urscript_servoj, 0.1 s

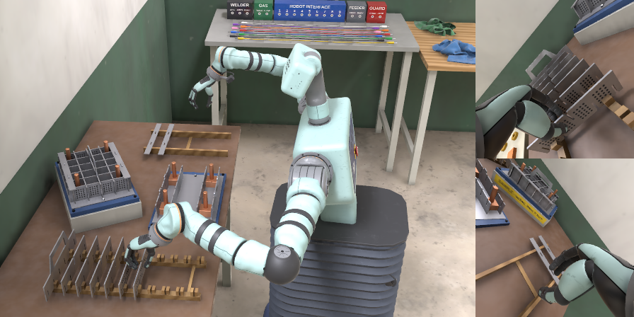R joints 55 86 -21 111 112 -86 42, 520 -311 170, 0 0 -100, 92 40 0, 31, tips 13 17 104, 18 61 105, 3 61 105. L joints 7 84 10 113 81 -73 60, 496 457 68, 8 2 -100, -98 -17 -9, 14, tips 12 -26 105, 17 -52 106, 4 -53 106. Torso joints 179. Base. Camera 18 1536 1105, 17 -84 -52, -98 -19 0
servoj([0.9669, 1.5027, -0.3702, 1.9389, 1.9624, -1.4938, 0.7332]) # right
rq_move(156) # right
set_thumb([0.013, 0.017, 0.104]) # right
set_index([0.018, 0.061, 0.105]) # right
set_middle([0.003, 0.061, 0.105]) # right
servoj([0.1138, 1.4731, 0.1721, 1.9762, 1.4151, -1.2711, 1.0408]) # left
rq_move(210) # left
set_thumb([0.012, -0.026, 0.105]) # left
set_index([0.017, -0.052, 0.106]) # left
set_middle([0.004, -0.053, 0.106]) # left
set_torso([0.179])
set_base([0.000, 0.000, 0.0000])

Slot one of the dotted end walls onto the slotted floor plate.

servoj([0.1193, 1.4562, 0.1500, 1.9725, 1.3906, -1.2586, 1.0323]) # left
rq_move(211) # left
set_base([0.000, 0.000, -0.0002])
